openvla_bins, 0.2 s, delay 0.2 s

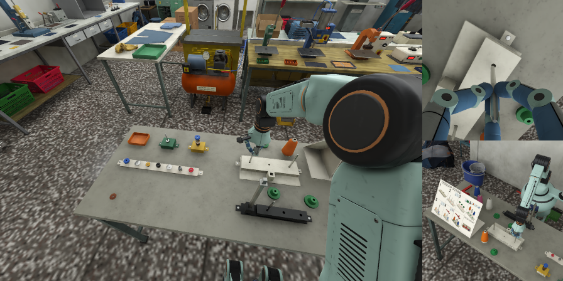R 193 49 701, 0 65 76, 15 -75 64, 3, tips 0 -8 146, 9 5 146, -8 4 146. Base. Camera 1483, 0 -65 -76

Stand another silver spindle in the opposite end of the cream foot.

127 130 131 130 128 128 8 128 131 126 124 126 124 132 126 124 128 128 128
